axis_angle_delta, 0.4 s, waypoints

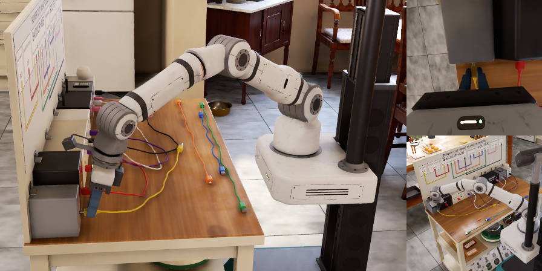R 664 467 811, 27 1 -96, 3 -100 -1, 14. Base. Camera 555 1654 1471, -11 -92 -37, -99 11 3

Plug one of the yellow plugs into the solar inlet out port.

position: 1.9 0.1 0.1; rotation: -0.14 -0.60 0.79 0.8; gripper: 0.0
base: 0.0 0.0 0.0
